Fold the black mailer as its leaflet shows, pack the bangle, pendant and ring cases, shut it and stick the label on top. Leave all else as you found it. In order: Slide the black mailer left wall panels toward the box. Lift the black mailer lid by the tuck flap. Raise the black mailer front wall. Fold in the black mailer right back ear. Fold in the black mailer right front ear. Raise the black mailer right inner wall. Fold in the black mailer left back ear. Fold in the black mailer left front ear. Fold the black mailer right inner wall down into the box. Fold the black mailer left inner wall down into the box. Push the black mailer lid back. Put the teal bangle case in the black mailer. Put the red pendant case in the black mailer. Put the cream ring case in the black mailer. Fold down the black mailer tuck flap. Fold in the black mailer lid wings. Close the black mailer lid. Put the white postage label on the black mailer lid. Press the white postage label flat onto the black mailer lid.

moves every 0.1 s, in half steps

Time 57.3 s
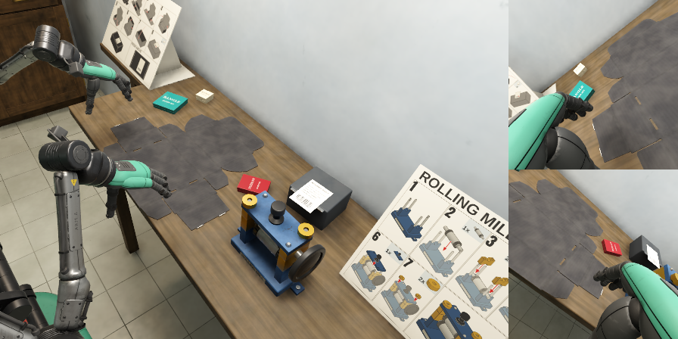C544 R447656387500600501574500567096t515488623i521606624m504606625r487607622l472604602e433665306 L411653469500600500425500433096t515512623i521394624m504394625r487393622l472396602e318647462

hold
B502505498
B507517493
L499500502 B513533486
B517544482
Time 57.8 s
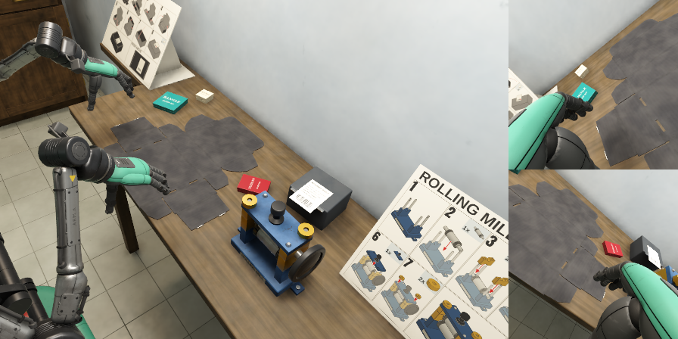C544 R445657391500600501576500565096t515488623i521606624m504606625r487607622l472604602e430665310 L411652474500600500424500435096t515512623i521394624m504394625r487393622l472396602e318647468

B518546481
B515539484
B510525489
hold
hold
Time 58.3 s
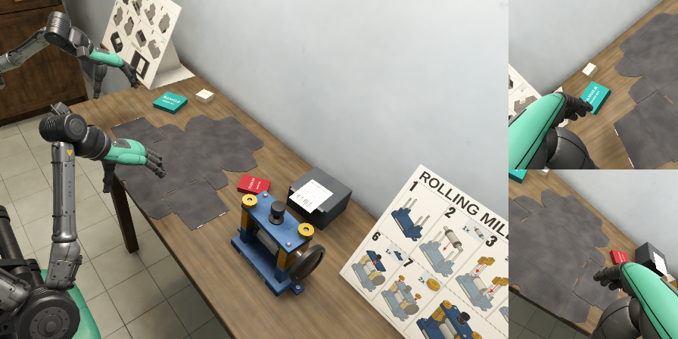C544 R441657403500600500578500562096t515488623i521606624m504606625r487607622l472604602e423665323 L410653487500600499421500438096t515512623i521394624m504394625r487393622l472396602e318647486

hold
hold
hold
hold
hold
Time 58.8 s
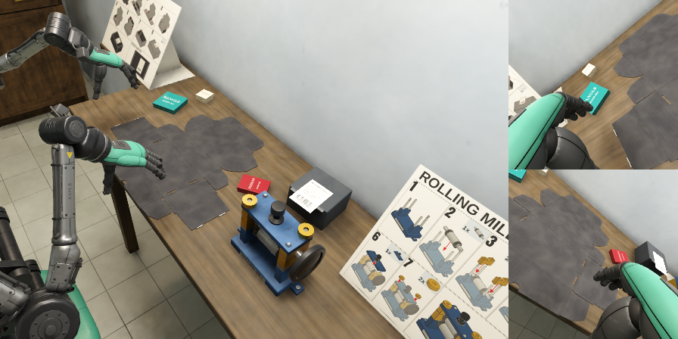C544 R441657402500600500578500562096t515488623i521606624m504606625r487607622l472604602e423665322 L411653487500600500421500438096t515512623i521394624m504394625r487393622l472396602e318647485

hold
hold
hold
hold
Li499500500m500505500r500501500
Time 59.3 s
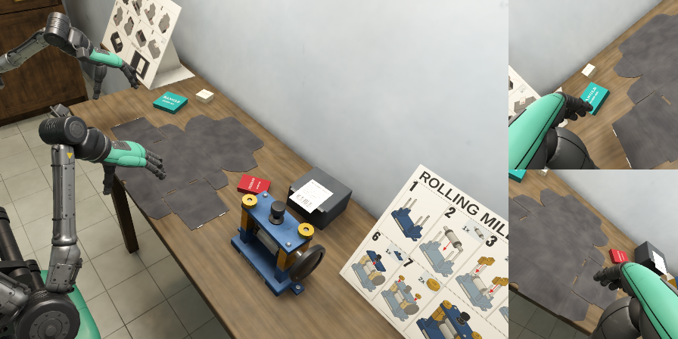C544 R441657402500600501578500562096t515488623i521606624m504606625r487607622l472604602e423665322 L411653487500600500421500438096t515512623i521394624m504394625r487393622l472396602e318647485

Li497500500m500529496r500518501l500505503
Li496500500m501553477r501548490l503533507
Li495500500m502553460r502563461l507560489
Lm502532455r502544449l507558460
Lm501511471r501518457l502530454
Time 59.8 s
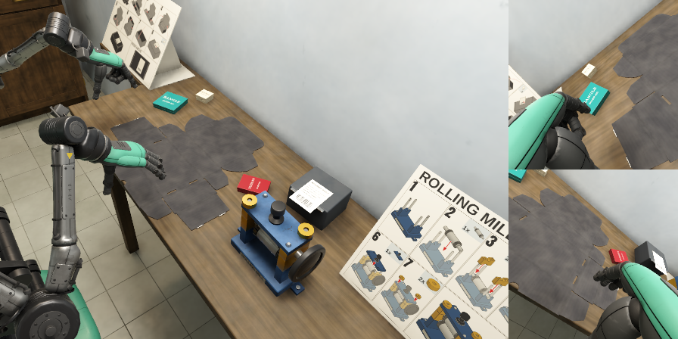C544 R441657402500600501578500562096t515488623i521606624m504606625r487607622l472604602e423665322 L411653486500600500421500438072t515512623i515395624m506456581r489459579l478462580e318647485

Lm500501489l500505469
Lm500500497r501500494l501498489
Lr501500498l501500496
hold
Lr500500499
hold
Rt504502501i500502499
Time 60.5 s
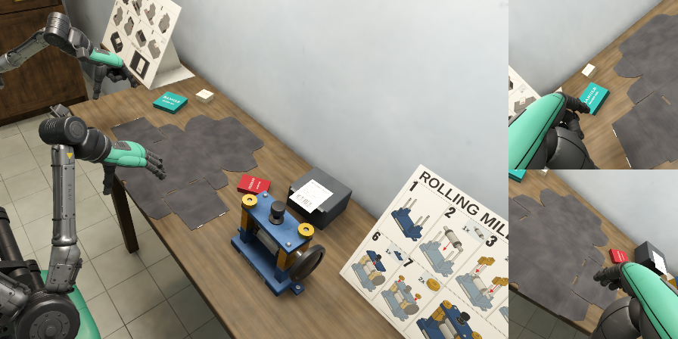C544 R441657402500600501578500562096t515488623i521606624m504606625r487607622l472604602e423665322 L411653486500600500421500438072t515512623i515395624m506456575r490460566l479461560e318647485

Rt531521502i501510496m500507499r500502499
Rt555551491i503526485m500518496r499512496l498504498
Rt555578471i505533477m500531489r497520491l494509493
Rt520589454i505528477m500537480r496532480l490515487
Rt490568460i503518483m501524485r496524482l490515485
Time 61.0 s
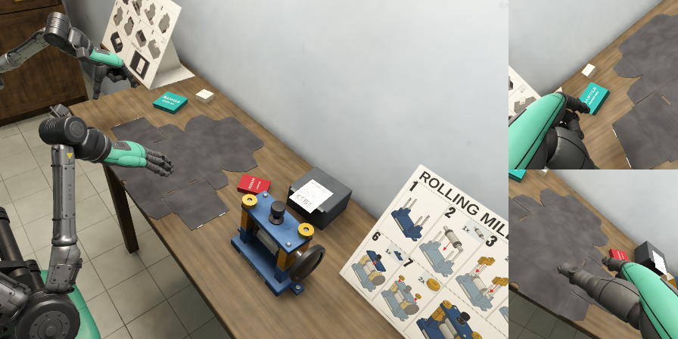C544 R441657402500600501578500562048t578578589i526638604m504644611r484635608l465614595e423665322 L411653486500600500421500438072t515512623i515395624m506456575r490460566l479461560e318647485

Rt479538478i501508491m501512490
Rt488512493i500500499m500505495r499501499l497504496
Rt494504499i499484511m500495504r500496504l499503497
Rt500499501i498462513m500471514r502480512l501493505
Rt503496503i497451505m500448512r503458512l504474511
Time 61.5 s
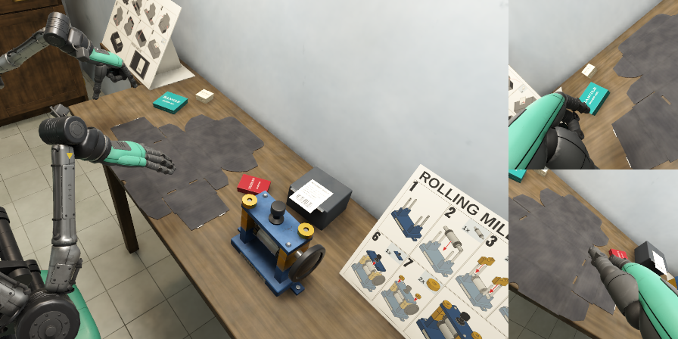C544 R441657402500600501578500562007t560600577i525613614m504632616r484628610l461616593e423665322 L411653486500600500421500438072t515512623i515395624m506456575r490460566l479461560e318647485

Rt502497503i498458493m500447500r503449502l506457506
Rt504497501m500464493r502460493l506460496
Rr501481493
Rt502498501m500494498r501493496
Rl501496497
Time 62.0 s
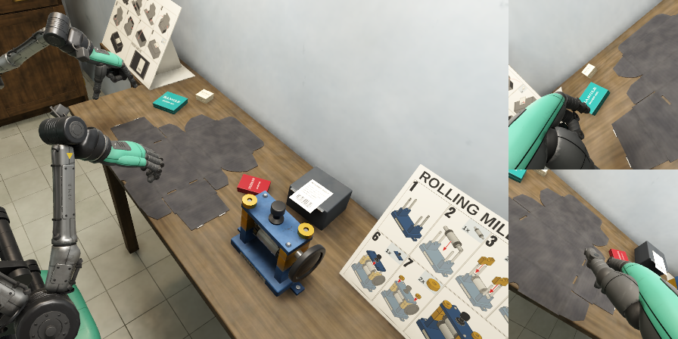C544 R441657402500600501578500562000t564596579i523581605m505585612r487580606l468571593e423665322 L411653486500600500421500438072t515512623i515395624m506456575r490460566l479461560e318647485

Rt500499501r500498499
hold
hold
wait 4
R534494523501496498500i499486492m500486492r501487492l501489493e526476496 L511506497505514503500t500495502i500510502
R570490544503490497500e538466507 L524512495512528507500t500489502
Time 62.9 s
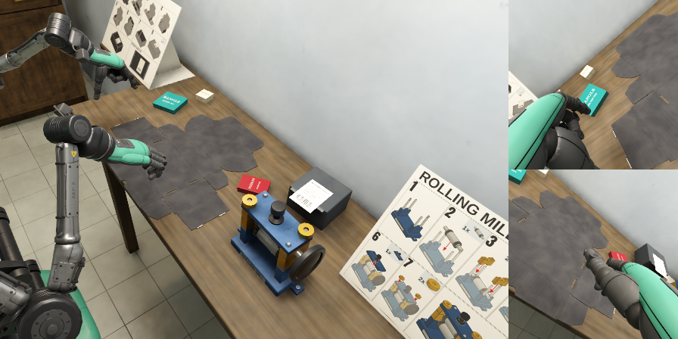C544 R445656404501600501577499564000t564596580i522573601m504576607r487571602l469562587e424663322 L412653486499600502418500443067t515510624i515400625m506456575r490460566l479461560e318647485

R592486558505488494500i500488492m500487492r501488492l501490493e536468523 L533516492515538508500t500491502i500513503m500500499r500500499l500500499
R593488560507488494500i500497498m500497498r500497498l500498498e527480534 L533516492515538508500t500498500i500502500r499500500
R589486559507488494500t498501500i500497498m500497498r500497498l500498498 L531514493515538508500t500499500i500501500
R589486559507486494500t500500499i500499500l500499500 L529516491515536508500t500484502i501515501m500500498r500500498l500499499
R591486558507486494500t501500500 L529516493515536508500t500499500i500499500m500500501r501500500l500500501
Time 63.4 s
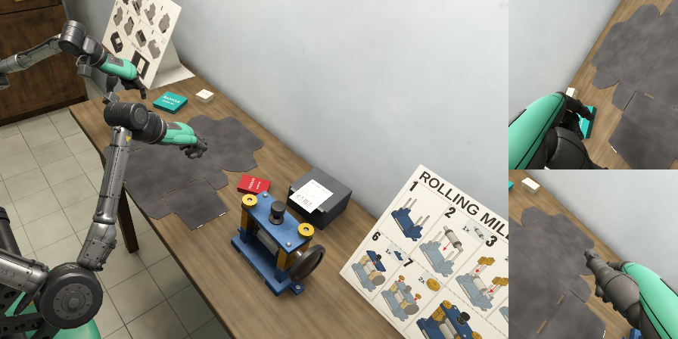C544 R468653419504600505569493572000t564596579i522565596m505568602r488563596l470556583e432657331 L420657485494598517404499472046t515496626i516414627m506456573r490460565l478461559e323645485

R591488558507488494500t501500500 L528524496512532507500t500496500i500503500m500501500l501500500
R591486558508488493500 L525538501510526505500t500488500i500511500m500500498r500499498l501500498
R584486556508488491500 L519554507507516502500t500504499i500495499m500500501r499500501l501500500
R555490538 L514570512502508501500m500500501l500500501
R522496516 L510572514t500511498r500500502
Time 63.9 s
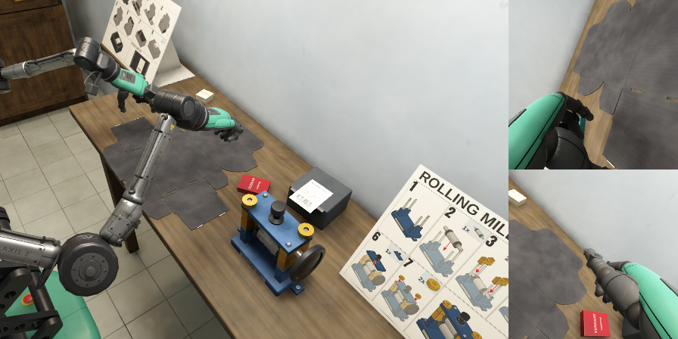C544 R487650431508599510563488577000t564596580i523565596m505567601r488563596l470556583e437650342 L425670487494597524401497488052t515499625i515407626m506457574r490460566l479461559e324647484

L505550509
hold
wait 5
L500498500
hold
hold
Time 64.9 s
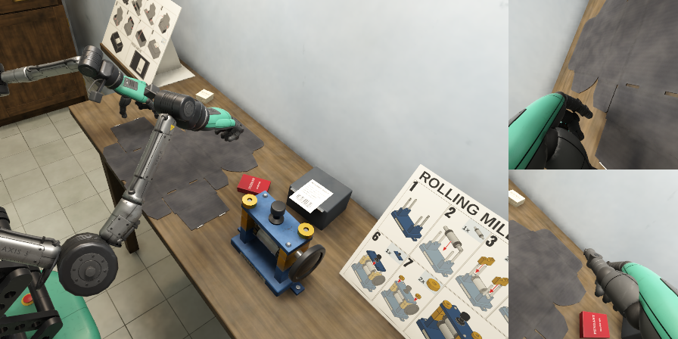C544 R487650431509599510563487577000t564596580i523565596m505567601r488563596l470556583e437650342 L426674487494597524401497488056t515502624i515405626m506457574r490460566l479461560e323649483

L501516502
L501532502
L499536502
L498526501
L500518500
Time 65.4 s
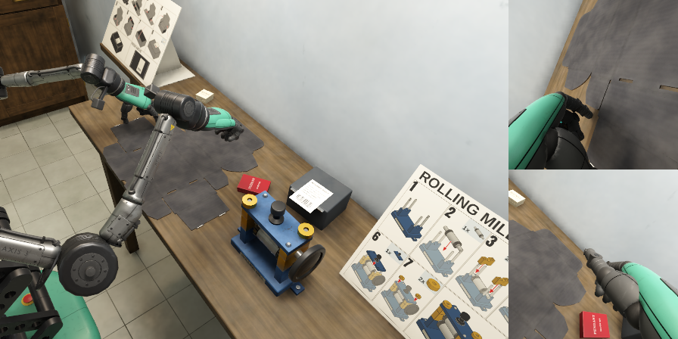C544 R487650431509599510563487577000t564596580i523565596m505567601r488563596l470556583e437650342 L426681488494597524401497488056t515502624i515405626m506457574r490460566l479461560e322651482

L500516500
hold
L498506501500500500500
hold
hold
R506510542504498507500 L485504486
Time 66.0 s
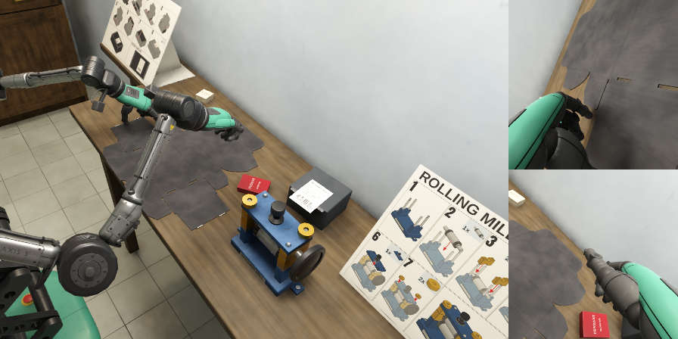C544 R487650431509599510563487577000t564596580i523565596m505567601r488563596l470556583e437650342 L426682488495597524401498488056t515502624i515405626m506457574r490460566l479461560e321652481

R511520584508498512500 L469502472
R510524612509498516500 L453502460500502500500t500499501
R510522612511500516500 L444500452i500501500
R510522612511500516500 L438500446498504501500
R509526608511500516500 L440500445e449498505
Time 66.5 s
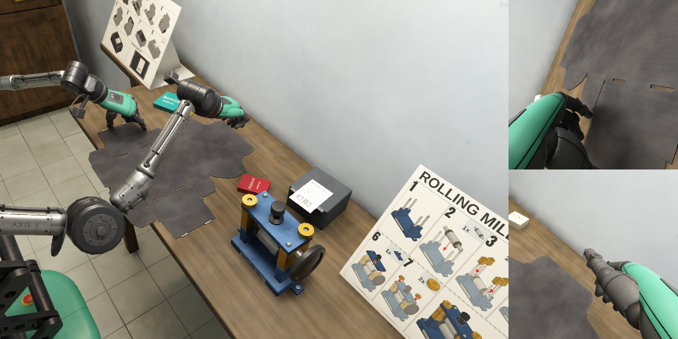C544 R489656456495598517563489577000t564596580i523565596m505567601r488563596l470556583e435644362 L415682478496597524401498490056t514501625i514404625m506457574r490460566l479461560e312653482

R510532602510500514500 L446502453t501495500i501505501m500500499r500500499l500500499
R512544590510500512500 L457502463501502502500t501490501i501511502m500500497r500500497l500500497
R513566565 L474502476t501487501i501514502l501500497
R514580540505502503500 Lt501491501i501511501m500500497r500500497
R511562517 Lt501495500i501507500m500500497r500500497l501499497
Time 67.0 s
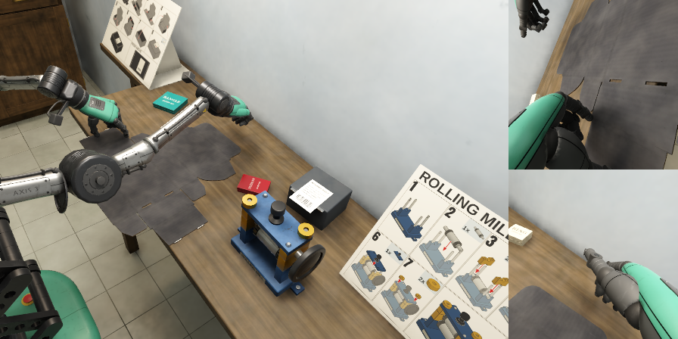C544 R492669475486596523564491576000t564596580i523565596m505567601r488563596l470556583e430631380 L406681470496597524400498491046t514494626i514410626m506457571r490460563l479461557e305653482

R506526507 Lt501498500i501505500m500500497
Lt501499500i501502500m500500497r500500497
Lt501500500m500500497r500500497l500500498
Lt501502500i501500500m500499498r500499498l500499499
R500496500 L500502500t501503499i501499500m500499500r499499500l500500501
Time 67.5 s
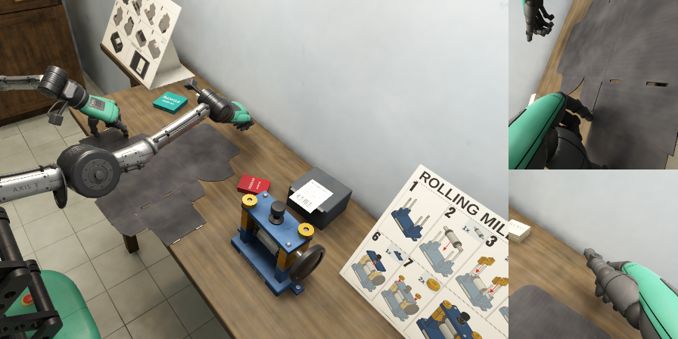C544 R493672476487596524565490576000t564596580i523565596m505567601r488563596l470556583e430631381 L406681470495597524400498491045t514493625i515410626m506456566r491460559l479460553e305653482

Re507518496 L500500500t501504499m500500502r499499502e504508505
R500496500e512536492 Lt501505500i500497500m500501503r500500503l500501503e507518508
R502502499e516550491 Lt500505500i500496500m500500506e510528512
R502498501e517548493 L500500500t500505499i500495499m500500506r500500502e512530513
R500502500e502504499 Lt500504499i501495499r500500502l500500502e502502499
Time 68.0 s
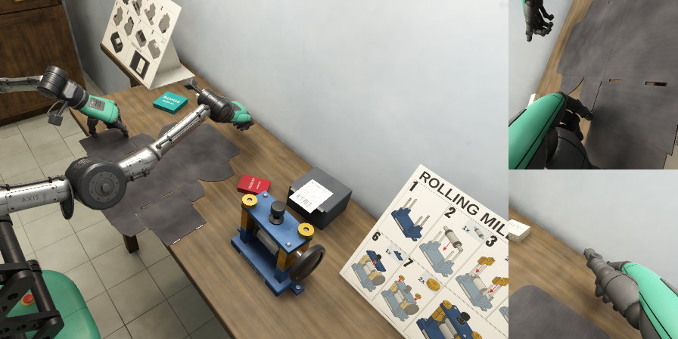C544 R493672475487596524565490576000t564596580i523565596m505567601r488563596l470556583e432639379 L406682470496597524400498491053t515500625i514408626m506456572r490459562l479460556e307657484

Re489468505 Lt500502500i501494499r500500502e493480492
Lr500500502l500500502
L498506499i500499500r500500502
Li500502500
R504500501 L505498503l501500501
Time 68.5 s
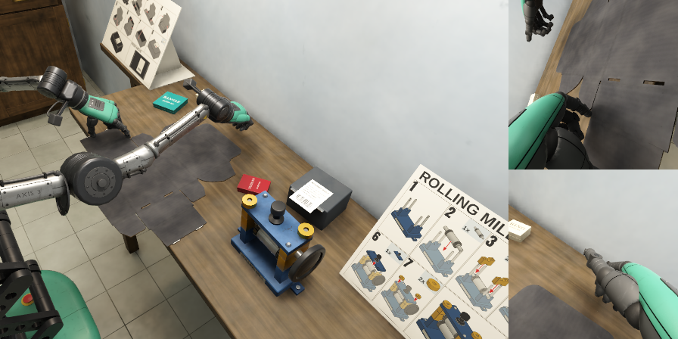C544 R492672475487596524565490576000t564596580i523565596m505567601r488563596l470556583e431635380 L406682470496597524400498491058t515502625i515403625m506456574r490459565l478460559e306655483

R502496499e505512496 L500496500i500503501e504506505
Re509528495 Le507516508
Re513542496 Le512526511
Re515544495 L502500501e514530512
R502500501e514536498 L502502501e514528511
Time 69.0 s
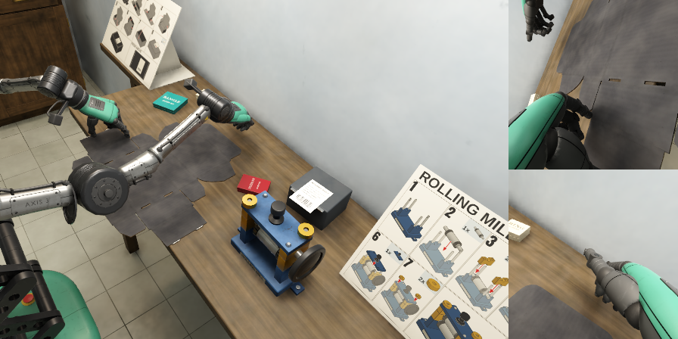C544 R493672475487596524565490576000t564596580i523565596m505567601r488563596l470556583e433642379 L406681470496597524400498491056t515502625i515405626m506456574r490459566l479461559e308659485

Re510524499 Le509520508
hold
Li501500499
hold
hold
